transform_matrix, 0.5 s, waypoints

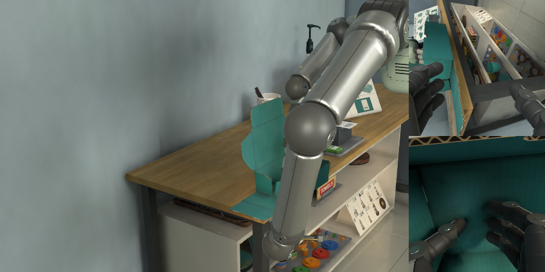R 432 -24 770, 4 0 -100, 3 100 0, 25, tips 0 -23 144, 23 20 145, 0 20 146, -23 18 146. L 284 267 748, 35 -87 -35, -13 33 -94, 84, tips 0 52 145, 23 -50 147, 0 -50 147, -23 -51 147. Base. Camera -364 1400 1473, 61 -73 -32, -77 -63 -4
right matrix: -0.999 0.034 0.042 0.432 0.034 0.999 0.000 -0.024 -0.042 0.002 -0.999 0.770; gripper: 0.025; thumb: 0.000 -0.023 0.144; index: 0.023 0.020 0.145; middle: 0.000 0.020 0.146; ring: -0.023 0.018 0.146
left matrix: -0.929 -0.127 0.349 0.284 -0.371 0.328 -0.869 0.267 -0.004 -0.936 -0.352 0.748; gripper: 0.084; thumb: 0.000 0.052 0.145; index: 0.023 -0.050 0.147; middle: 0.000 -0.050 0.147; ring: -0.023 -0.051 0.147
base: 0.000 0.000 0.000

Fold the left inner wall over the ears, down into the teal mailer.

right matrix: -0.998 0.034 0.049 0.431 0.034 0.999 0.001 -0.025 -0.049 0.002 -0.999 0.761; gripper: 0.009; thumb: 0.000 -0.018 0.143; index: 0.023 0.020 0.146; middle: 0.000 0.019 0.146; ring: -0.023 0.018 0.145
left matrix: -0.920 -0.128 0.371 0.301 -0.392 0.296 -0.871 0.266 0.001 -0.947 -0.323 0.697; gripper: 0.066; thumb: 0.000 0.042 0.145; index: 0.023 -0.040 0.147; middle: 0.000 -0.040 0.147; ring: -0.023 -0.040 0.147
